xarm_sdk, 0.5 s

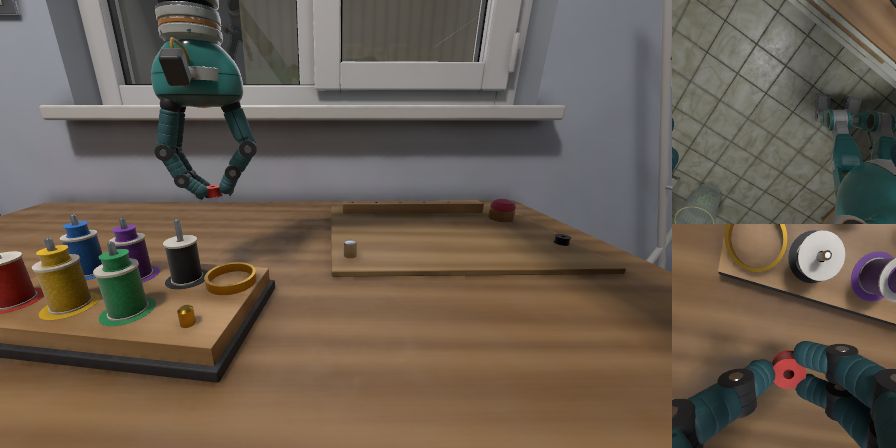R 553 -128 122, 0 -1 -100, 38 93 -1, 11, tips 0 -14 145, 12 14 146, -12 14 147. L 369 379 480, 0 0 -100, 0 -100 0, 126, tips 0 75 145, 12 -74 147, -12 -74 147. Base. Head -34 20. Camera 174 -52 197, 78 -53 -34, -56 -83 0
right.set_servo_cartesian([552.5, -128.3, 121.7, -179.5, 0.2, 157.8])
right.set_gripper_position(74)
right.move_thumb(0.0, -13.9, 145.4)
right.move_index(11.5, 13.9, 146.2)
right.move_middle(-11.5, 14.4, 146.7)
left.set_servo_cartesian([369.1, 379.5, 480.2, -179.9, 0.1, 0.0])
left.set_gripper_position(850)
left.move_thumb(0.0, 75.1, 145.4)
left.move_index(11.5, -74.1, 146.5)
left.move_middle(-11.5, -74.1, 146.5)
base.move(0.0, 0.0, 0.0)
head.move(-34.0, 19.9)

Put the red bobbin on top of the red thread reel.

right.set_servo_cartesian([558.8, -3.3, 136.7, -180.0, 0.3, 157.7])
right.set_gripper_position(0)
right.move_thumb(0.0, -5.2, 141.8)
right.move_index(11.5, 8.4, 143.7)
right.move_middle(-11.5, 6.9, 144.2)
left.set_servo_cartesian([369.3, 379.4, 480.0, -180.0, 0.1, 0.0])
base.move(0.0, -0.1, 0.0)
head.move(-33.9, 19.9)
